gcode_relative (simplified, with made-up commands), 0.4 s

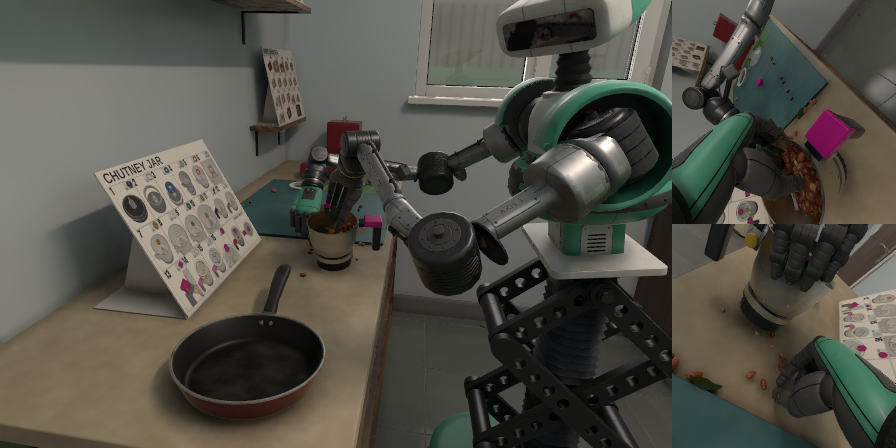R 581 -145 818, 0 0 -100, 3 100 0, 0, tips 15 38 124, 16 56 126, 6 44 74, -10 40 66, -21 39 59. L 491 -40 916, 31 2 -95, -4 100 1, 53, tips 17 -20 127, 21 -87 127, 4 -89 125, -13 -95 122, -28 -95 107. Base. Camera 342 967 1244, 15 -94 -32, -99 -17 3

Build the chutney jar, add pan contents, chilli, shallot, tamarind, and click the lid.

T2 G91 G1 X-0.3 Y0.4 Z0.1 A0.0 B0.0 C0.0 S86.2
T2 M100 (thumb) -0.6 -1.0 -0.3
T2 M100 (index) 0.0 -0.2 -0.4
T2 M100 (little) -0.1 -0.8 -1.1
